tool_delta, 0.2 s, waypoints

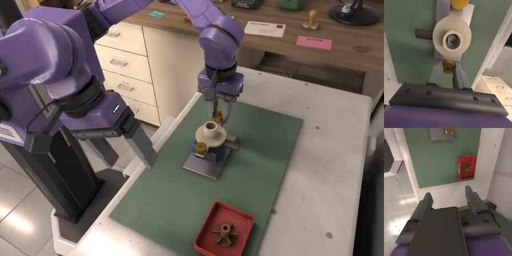R -129 376 302, 33 94 -10, 89 -34 -31, 80. L 45 486 521, 0 100 0, -88 0 48, 27. Camera 582, -4 71 70, 100 5 0

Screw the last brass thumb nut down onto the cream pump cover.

R500500500 L501500499500500613473
